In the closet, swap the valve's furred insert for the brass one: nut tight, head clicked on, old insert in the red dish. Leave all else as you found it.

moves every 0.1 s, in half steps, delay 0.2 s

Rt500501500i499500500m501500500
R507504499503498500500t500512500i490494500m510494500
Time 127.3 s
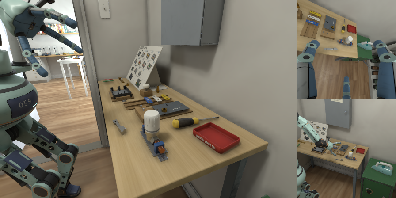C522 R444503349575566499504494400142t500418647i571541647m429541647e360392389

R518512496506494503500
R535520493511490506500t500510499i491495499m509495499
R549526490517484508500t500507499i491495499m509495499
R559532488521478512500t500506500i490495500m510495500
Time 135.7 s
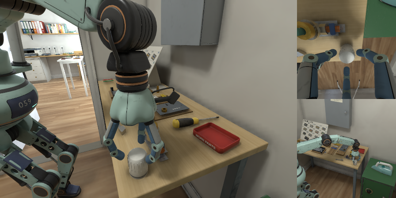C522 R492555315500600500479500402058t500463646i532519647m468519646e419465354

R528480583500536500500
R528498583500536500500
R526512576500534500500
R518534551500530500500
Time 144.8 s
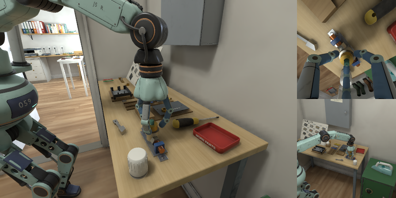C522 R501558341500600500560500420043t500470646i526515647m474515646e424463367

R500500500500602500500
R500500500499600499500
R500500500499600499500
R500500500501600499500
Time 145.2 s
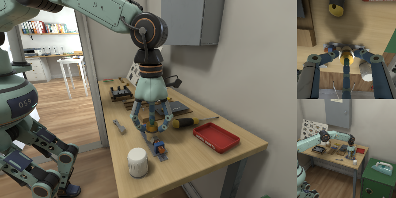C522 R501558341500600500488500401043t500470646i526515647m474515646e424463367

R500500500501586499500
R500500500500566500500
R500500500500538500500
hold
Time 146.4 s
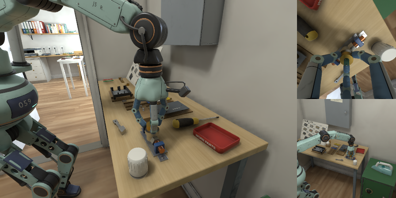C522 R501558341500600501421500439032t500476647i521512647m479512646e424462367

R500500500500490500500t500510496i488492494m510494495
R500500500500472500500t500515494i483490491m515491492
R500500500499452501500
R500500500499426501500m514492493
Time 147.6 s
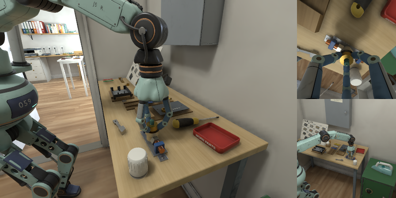C522 R501558341500600500548500412028t500478646i519512646m481511646e424463367

R500498500500398500500
R500498500499400501500
R500498500499398501500
R500498500500398500500
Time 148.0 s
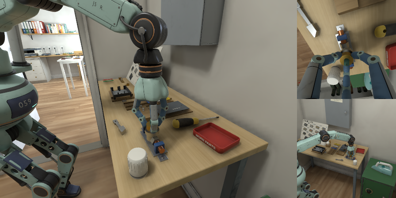C522 R501558341500600500595500470028t500478646i519512646m481511646e424462367

R500498500501398501500
R500498500499400501500
R500498500500398500500
R500498500500398500500
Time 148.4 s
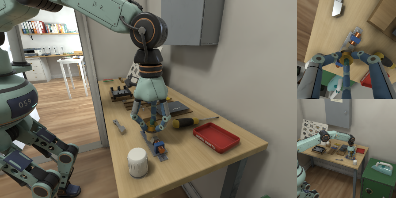C522 R501558341500600500589500545028t500478646i519512646m481511646e424463367

R500498500500398500500
R500498500499400501500
R500498500499398501500
R500498500500398500500
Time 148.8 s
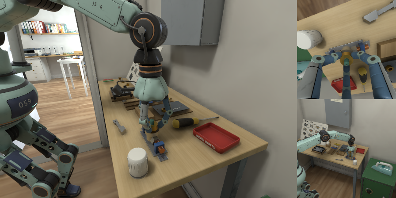C522 R501558341500600500533500594028t500478646i519512646m481511646e424462367

R500498500501400501500
R500498500501398501500
R499498501500402500500
R499498501500416500500
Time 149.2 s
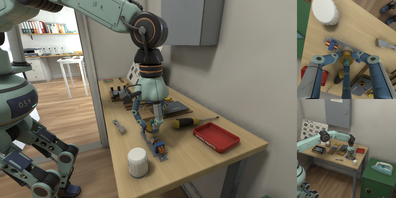C522 R501558341500600500458499591028t500478646i519512646m481511646e424463367

R500498500500432500500
R500498500500460500500
Rt500512495i486489493m514493493
hold
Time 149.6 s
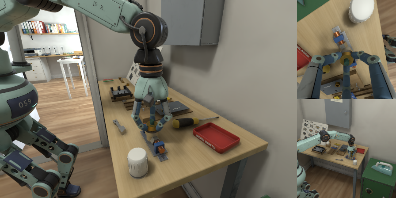C522 R501558341500600500415500553028t500478646i519511646m481511646e424463367

hold
Rm514492493
Rt500509496i489492494m511494495
Rt500503499i496497499m504498499
Rt500499500i501501500m499501500
Rt500497500i503502500m497502500
R500500500500502500500t500495500i504502500m496502500
R500500500500504500500t500494500i505503500m495503500
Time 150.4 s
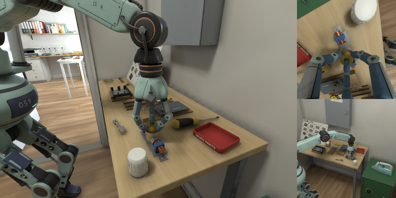C522 R501558341500600500414500552031t500476647i521512647m480512646e424462367

R500500500500508500500t500496500m496502500
R500500500500528500500i502501500m498501500
R500500500500550500500
R500500500500574500500
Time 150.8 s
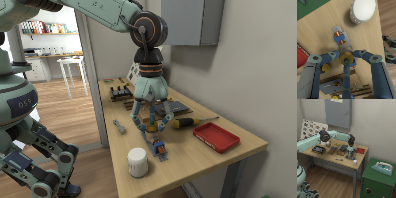C522 R501558341500600500416500554043t500470647i525515647m475515646e424462367

R500500500500596500500
R500500500499604499500
R500500500499608499500
R499500501500610500500
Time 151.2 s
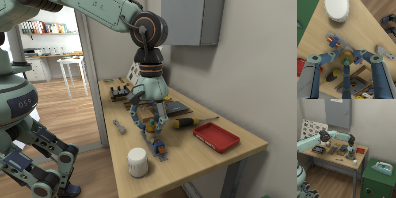C522 R501558341500600500456500590043t500470647i526515647m475515646e424463367

R500500500500606500500
R500500500500606500500
R500500500500608500500
R500500500500608500500
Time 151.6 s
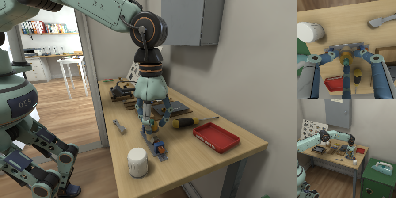C522 R501558341500600500535500594043t500470647i526515647m475515646e424462368

R500500500499606499500
R500500500499606499500
R500500500500608497500
R500500500501608499500
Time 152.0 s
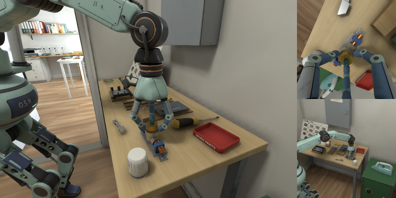C522 R501558341500600500592500540043t500470647i526515647m475515646e424462368

R500500500500610500500
R500500500500606500500
R500500500499608499500
R500500500499610499500
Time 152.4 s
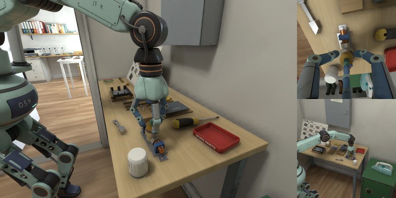C522 R501558341500600500592500460043t500470647i526515647m475515646e424463367

R500500500501606499500
R500500500501606499500
R500500500500608500500
R500500500499608499500
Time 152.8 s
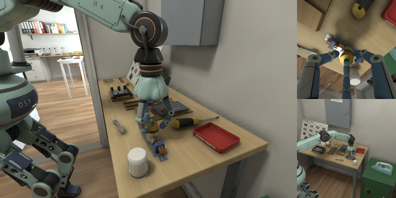C522 R501558341500600500534500406043t500470647i526515647m475515646e424462367

R500500500499604499500
R500500500500590500500
R500500500500570500500
R500500500500538500500
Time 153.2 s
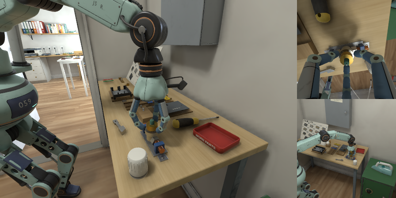C522 R501558341500600500456500410043t500470647i526515647m475515646e424462367

hold
hold
hold
Rt500505500i495497500m504497500
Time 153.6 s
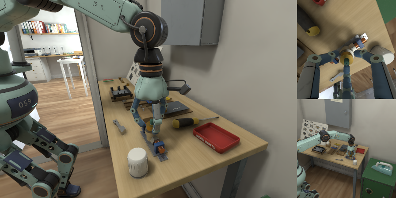C522 R501558341500600500429500430043t500470647i526515647m475515646e424463367

hold
Rt500505500i495497500
Rt500505500i495497499m504498500
R500502500500498500500t500505500i495497499m504498500
Rt500501500i499500499m504498500
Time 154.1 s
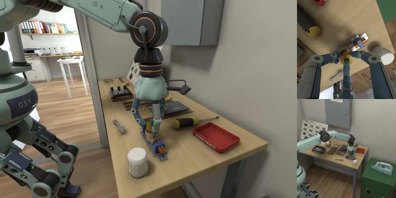C522 R501558341500600500429500429034t500475647i522512647m478513646e424463367

R500500500500496500500t500504498i494497497m505497498
R500500500500490500500t500511495i486491493m513493493
R500500500500474500500t500513494i483490492m515491492
R500500500500452500500
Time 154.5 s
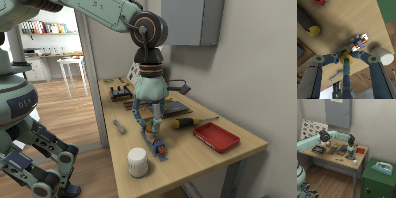C522 R501558341500600500431500428031t500477647i521512647m480512647e424463367

R500500500500424500500m515493493
R500500500500402500500i485490493
R500498500500394500500t500512495i484489492m516493492
R500498500500394500500t500514494i482488491m518492491
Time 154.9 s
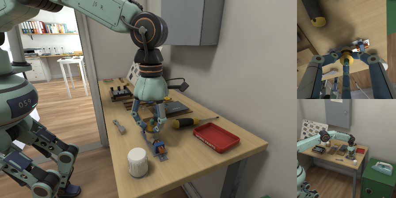C522 R501558341500600500460500408029t500478646i519512646m480510646e424462367

R500500500500392500500t500516493i480486489m520490489
R500500500500390503500t500517492i480486488m522490488
R500498500500392503500
R500498500500392500500
